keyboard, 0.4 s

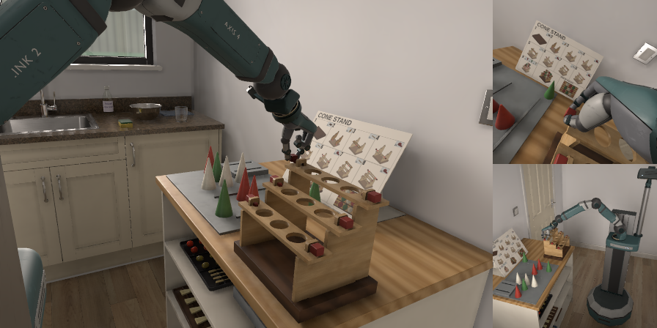R 127 243 844, -10 95 28, 89 -4 45, 5, tips 15 33 124, 16 61 126, 6 45 63. Base. Camera 473, 1 31 95, 100 -4 0

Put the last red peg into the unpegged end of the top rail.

> d7 f1 s12 k1 l1 x5
